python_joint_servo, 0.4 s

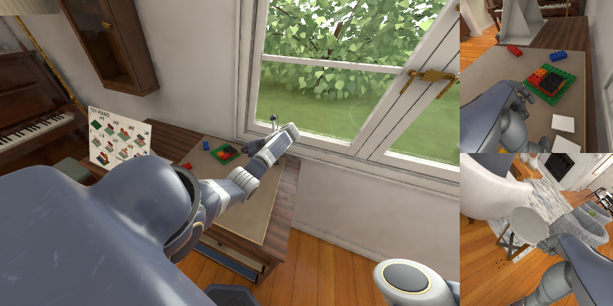R joints -13 68 42 96 -102 -115 46, 366 -416 1055, 2 -1 -100, -65 -76 -1, 96, tips 15 -12 123, 21 106 124, 4 106 125, -13 107 122, -28 104 102. L joints 12 57 -10 39 -35 -109 144, 576 442 855, 25 40 -88, 86 -50 2, 41, tips 15 -8 117, 15 -85 118, 6 -44 75, -10 -41 66, -22 -39 60. Torso joints 543. Base. Head 48 43. Camera 90 64 1410, 48 54 -68, 75 -67 0
right.servo_j([-0.231, 1.194, 0.736, 1.680, -1.777, -2.003, 0.809])
right.gripper.move(0.096)
right.move_thumb(0.015, -0.012, 0.123)
right.move_index(0.021, 0.106, 0.124)
right.move_middle(0.004, 0.106, 0.125)
right.move_ring(-0.013, 0.107, 0.122)
right.move_little(-0.028, 0.104, 0.102)
left.servo_j([0.209, 1.003, -0.176, 0.678, -0.608, -1.902, 2.519])
left.gripper.move(0.041)
left.move_thumb(0.015, -0.008, 0.117)
left.move_index(0.015, -0.085, 0.118)
left.move_middle(0.006, -0.044, 0.075)
left.move_ring(-0.010, -0.041, 0.066)
left.move_little(-0.022, -0.039, 0.060)
torso.move(0.543)
base.move(0.000, 0.000, 0.000)
head.move(0.843, 0.750)

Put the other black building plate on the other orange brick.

right.servo_j([-0.232, 1.194, 0.735, 1.682, -1.778, -2.004, 0.808])
left.servo_j([0.211, 1.003, -0.176, 0.678, -0.607, -1.902, 2.517])
left.gripper.move(0.042)
left.move_middle(0.006, -0.044, 0.074)
left.move_little(-0.021, -0.039, 0.059)
base.move(0.000, 0.000, -0.152)
head.move(0.840, 0.750)
